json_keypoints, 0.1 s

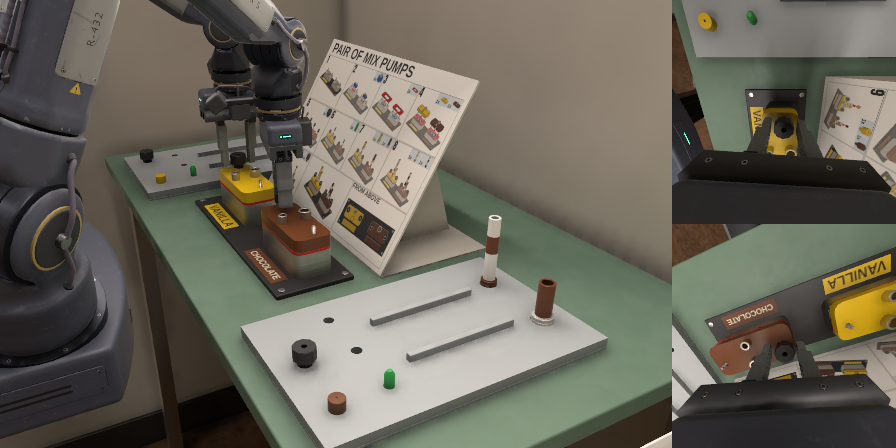R 424 -51 74, 0 0 -100, 25 97 0, 35. L 424 150 74, -1 0 -100, 100 -9 -1, 35. Base. Camera 83 -877 439, 42 80 -42, 88 -47 -1
{"right": {"points": [423.5, -50.1, 194.4, 416.6, -77.2, 74.5, 430.4, -24.0, 74.3]}, "left": {"points": [425.1, 150.3, 193.9, 452.0, 147.9, 73.8, 396.9, 152.8, 74.0]}, "base": [0.0, 0.0, 0.000]}

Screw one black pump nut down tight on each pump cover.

{"right": {"points": [423.0, -50.2, 194.1, 429.2, -77.4, 74.3, 417.0, -23.9, 74.0]}, "left": {"points": [424.9, 151.0, 194.4, 449.9, 161.4, 74.3, 398.9, 140.0, 74.6]}, "base": [-0.1, 0.0, 0.000]}
